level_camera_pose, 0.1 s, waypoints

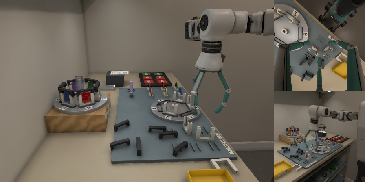R 238 307 602, 1 100 0, 20 0 -98, 79, tips 0 -46 199, 39 23 199, -39 23 199. Base. Camera 414, 0 37 93, 100 0 0
R559577401501600500520500402079t500500500i500500500m500500500 B500500500

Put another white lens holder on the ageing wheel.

R560581393500600501492501400079
